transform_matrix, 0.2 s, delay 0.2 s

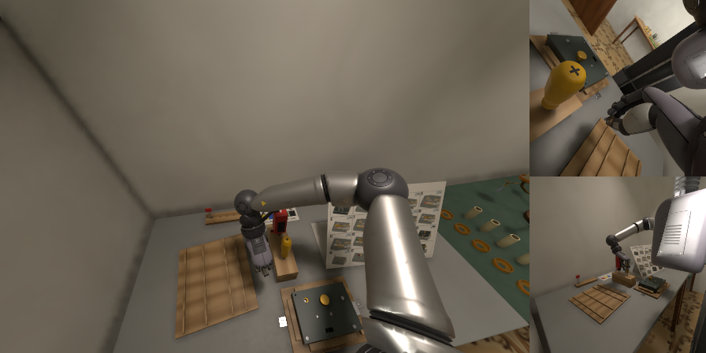R 335 -50 972, 1 0 -100, -99 -16 -1, 2, tips 12 33 104, 19 47 105, 5 48 105, -8 35 51. Base. Camera 133 -15 1513, 72 -13 -68, -17 -98 0
matrix: 0.162 -0.987 0.009 0.335 -0.987 -0.162 0.002 -0.050 -0.001 -0.009 -1.000 0.972; gripper: 0.002; thumb: 0.012 0.033 0.104; index: 0.019 0.047 0.105; middle: 0.005 0.048 0.105; ring: -0.008 0.035 0.051
base: 0.000 0.000 0.000

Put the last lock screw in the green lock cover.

matrix: -0.418 -0.908 0.005 0.293 -0.908 0.418 0.001 -0.101 -0.003 -0.004 -1.000 0.978; gripper: 0.001; thumb: 0.012 0.035 0.103; index: 0.019 0.045 0.105; middle: 0.005 0.047 0.104
